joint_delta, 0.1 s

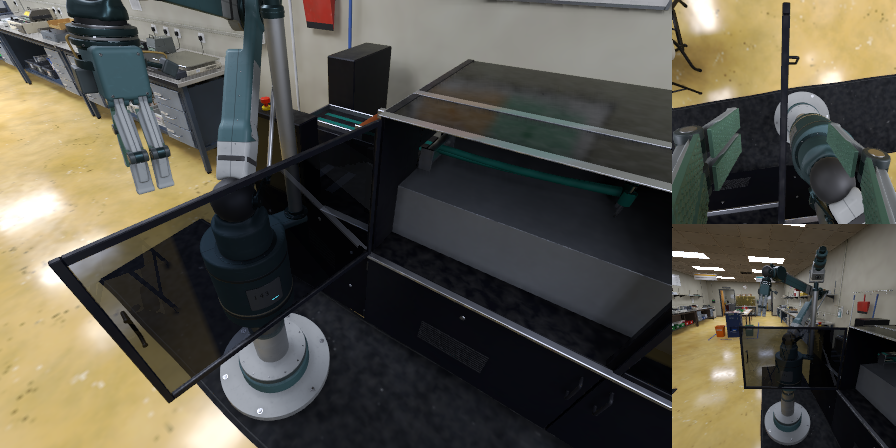R joints 38 -42 77 -5 84 41, 228 -187 1348, 3 -14 -99, -98 -20 0, 111. Torso joints 131. Camera 875 -155 1660, -65 40 -65, 53 85 -1

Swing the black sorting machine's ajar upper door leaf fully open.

done
